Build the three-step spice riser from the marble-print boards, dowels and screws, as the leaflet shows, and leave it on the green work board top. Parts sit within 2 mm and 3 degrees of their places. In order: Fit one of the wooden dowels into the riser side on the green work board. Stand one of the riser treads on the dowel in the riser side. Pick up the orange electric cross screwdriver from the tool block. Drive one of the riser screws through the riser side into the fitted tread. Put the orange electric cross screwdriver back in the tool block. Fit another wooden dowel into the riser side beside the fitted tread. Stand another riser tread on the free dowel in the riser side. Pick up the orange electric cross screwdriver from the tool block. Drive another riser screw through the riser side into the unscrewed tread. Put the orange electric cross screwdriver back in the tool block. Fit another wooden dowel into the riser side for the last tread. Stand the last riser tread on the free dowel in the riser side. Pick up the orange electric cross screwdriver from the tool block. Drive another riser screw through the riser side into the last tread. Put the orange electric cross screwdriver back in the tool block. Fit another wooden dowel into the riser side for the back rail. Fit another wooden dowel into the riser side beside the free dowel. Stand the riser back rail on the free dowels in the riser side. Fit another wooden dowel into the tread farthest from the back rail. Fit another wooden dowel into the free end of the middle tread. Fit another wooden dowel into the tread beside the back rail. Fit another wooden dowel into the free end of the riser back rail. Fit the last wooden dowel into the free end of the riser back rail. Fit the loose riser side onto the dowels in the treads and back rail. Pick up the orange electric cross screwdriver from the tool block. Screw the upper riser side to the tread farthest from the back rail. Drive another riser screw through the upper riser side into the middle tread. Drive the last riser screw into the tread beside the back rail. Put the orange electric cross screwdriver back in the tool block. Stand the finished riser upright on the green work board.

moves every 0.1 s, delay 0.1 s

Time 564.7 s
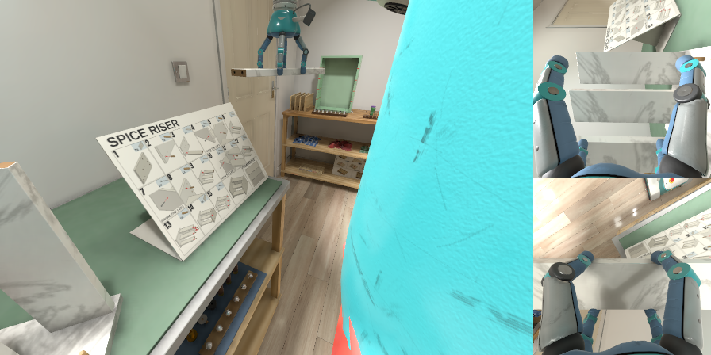C530 R512506409500600500401500515101t500443624i557500623m500557623r443500624e561470359 L427555255477498597570570518126t500586615i586500615m500414615r414500615e459547133 E441530

Ri436506475m496434472r566505472 B500452481
R500498499i436506475m496434472r566505472 B501452484
Ri436506475m496434472r566506472
R501498500i436506475m496434472r566506472
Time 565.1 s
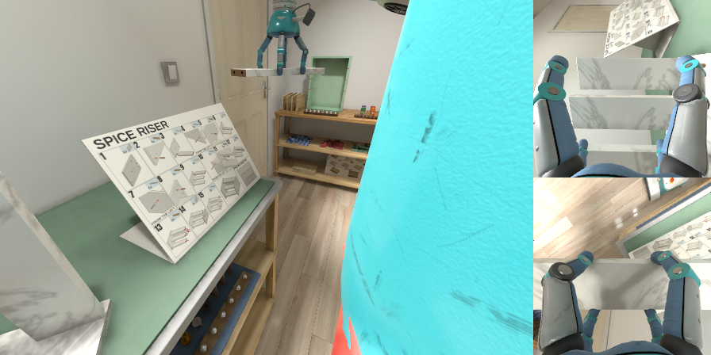C530 R512506409500600500401500515101t500443624i557500623m500557623r443500624e560470359 L427554255477498597569570518126t500586615i586500615m500414615r414500615e458547133 E441530

Ri436506475m496434472r566506472
Ri436506476m496434472r566506472
Ri436506476m496434472r566506472
R501497499i436506476m496434472r566506472
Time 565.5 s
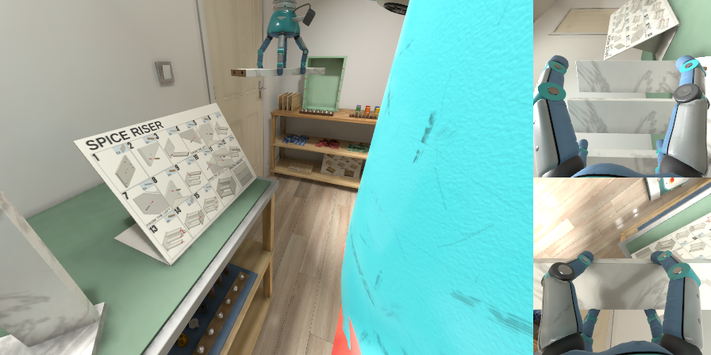C530 R512506409500600500401500515101t500443624i557500623m500557623r443500624e561470358 L427554255477498597569570518126t500586615i586500615m500414615r414500615e458547133 E441530

Ri436506476m496434472r566506472
Ri436506476m496434472r566506472 L500499499
Ri436506476m496434472r566506472
Ri436506476m496434472r566506472 B500500500
